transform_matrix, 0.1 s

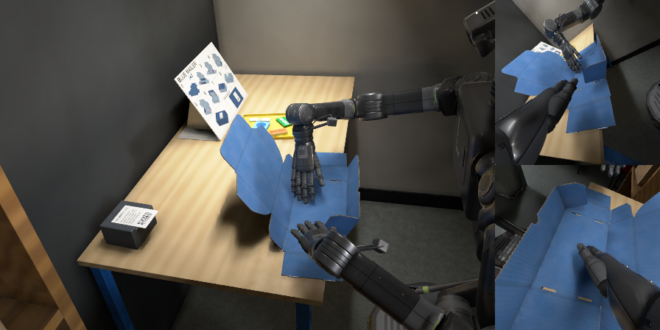R 466 -112 834, -30 -32 -90, 9 93 -36, 29, tips 55 104 74, 26 143 97, 3 153 102, -18 145 97, -40 123 85. L 405 281 874, 7 -16 -98, -39 91 -18, 30, tips 55 -104 75, 27 -143 96, 4 -154 102, -18 -145 98, -40 -123 85. Base. Camera 328 971 1649, 27 -78 -57, -96 -27 -9
right matrix: -0.948 0.088 -0.304 0.466 0.189 0.928 -0.321 -0.112 0.254 -0.362 -0.897 0.834; gripper: 0.029; thumb: 0.055 0.104 0.074; index: 0.026 0.143 0.097; middle: 0.003 0.153 0.102; ring: -0.018 0.145 0.097; little: -0.040 0.123 0.085
left matrix: -0.920 -0.385 0.070 0.405 -0.392 0.906 -0.160 0.281 -0.002 -0.175 -0.985 0.874; gripper: 0.030; thumb: 0.055 -0.104 0.075; index: 0.027 -0.143 0.096; middle: 0.004 -0.154 0.102; ring: -0.018 -0.145 0.098; little: -0.040 -0.123 0.085
base: 0.000 0.000 0.000

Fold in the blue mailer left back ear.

right matrix: -0.941 0.060 -0.333 0.461 0.198 0.894 -0.401 -0.117 0.274 -0.443 -0.854 0.821; gripper: 0.015; thumb: 0.056 0.103 0.074; middle: 0.002 0.132 0.121; ring: -0.018 0.145 0.098
left matrix: -0.909 -0.405 0.093 0.445 -0.416 0.887 -0.202 0.306 0.000 -0.222 -0.975 0.848; thumb: 0.056 -0.104 0.075; index: 0.027 -0.144 0.096; ring: -0.018 -0.144 0.098
